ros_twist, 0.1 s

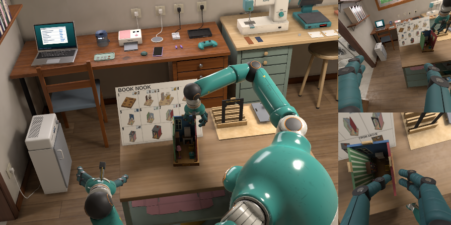R 464 -240 1072, 12 -31 -94, -89 -45 4, 17, tips 0 -18 146, 12 17 147, -12 16 147. L 463 361 1271, 62 -66 -43, -78 -56 -26, 126, tips 0 75 145, 12 -74 147, -12 -74 147. Base. Camera -247 941 2152, 47 -65 -59, -83 -55 -7

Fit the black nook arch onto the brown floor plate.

right_twist: {linear: {x: -0.012, y: -0.108, z: 0.044}, angular: {x: 0.33, y: 0.10, z: -0.66}}
right_gripper: {position: 0.017}
right_thumb: {thumb_x: 0.000, thumb_y: 0.000, thumb_z: 0.000}
right_index: {index_x: 0.000, index_y: 0.000, index_z: 0.000}
right_middle: {middle_x: 0.000, middle_y: 0.000, middle_z: 0.000}
left_twist: {linear: {x: 0.000, y: 0.000, z: 0.000}, angular: {x: 0.00, y: 0.00, z: 0.00}}
left_gripper: {position: 0.126}
left_thumb: {thumb_x: 0.000, thumb_y: 0.000, thumb_z: 0.000}
left_index: {index_x: 0.000, index_y: 0.000, index_z: 0.000}
left_middle: {middle_x: 0.000, middle_y: 0.000, middle_z: 0.000}
cmd_vel: {linear: {x: 0.000, y: 0.000}, angular: {z: 0.00}}
